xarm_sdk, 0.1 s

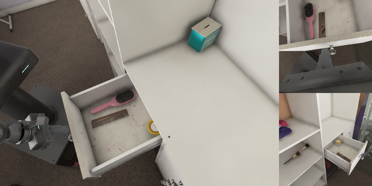R 467 -56 761, 34 41 -85, 77 -64 -1, 0. Camera 815 -102 1336, -20 43 -88, 94 34 -5
arm.set_servo_cartesian([466.7, -56.1, 761.4, -179.6, -32.0, 50.0])
arm.set_gripper_position(0)

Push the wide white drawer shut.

arm.set_servo_cartesian([478.2, -44.9, 761.1, -179.4, -32.4, 49.9])
